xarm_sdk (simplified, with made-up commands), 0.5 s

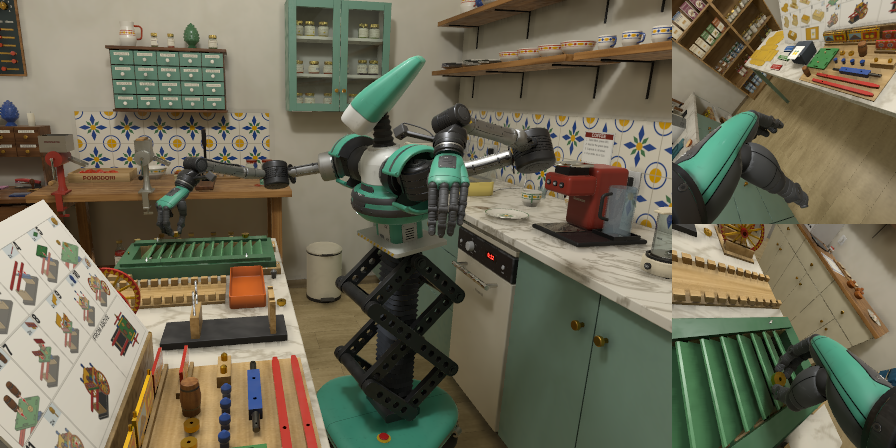R 680 -174 959, 0 1 -100, 87 50 1, 15, tips 15 30 124, 24 62 125, 6 60 125, -10 43 56, -22 42 51. L 235 567 1130, 1 0 -100, -57 -82 -1, 96, tips 15 12 123, 21 -106 124, 4 -106 125, -13 -107 122, -28 -104 102. Base. Camera 779 1340 1366, -38 -89 -25, -92 39 2
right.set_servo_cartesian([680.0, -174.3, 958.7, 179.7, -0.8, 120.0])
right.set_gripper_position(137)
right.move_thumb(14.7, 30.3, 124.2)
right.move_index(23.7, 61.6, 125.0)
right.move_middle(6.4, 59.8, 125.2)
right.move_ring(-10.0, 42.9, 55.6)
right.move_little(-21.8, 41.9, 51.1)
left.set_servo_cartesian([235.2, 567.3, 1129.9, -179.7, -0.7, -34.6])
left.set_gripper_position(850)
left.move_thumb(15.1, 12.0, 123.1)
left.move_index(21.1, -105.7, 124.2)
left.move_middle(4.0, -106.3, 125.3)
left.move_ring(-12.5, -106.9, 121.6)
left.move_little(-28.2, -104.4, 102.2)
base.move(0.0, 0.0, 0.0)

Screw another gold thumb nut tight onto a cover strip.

right.set_servo_cartesian([727.4, -256.6, 953.4, 179.6, -0.5, 116.3])
right.set_gripper_position(4)
right.move_thumb(15.0, 46.2, 119.1)
right.move_index(22.6, 54.5, 122.9)
right.move_middle(6.1, 51.7, 121.0)
right.move_ring(-10.1, 43.2, 55.2)
right.move_little(-21.3, 41.4, 51.8)
left.set_servo_cartesian([235.2, 567.4, 1129.8, -179.7, -0.6, -34.6])
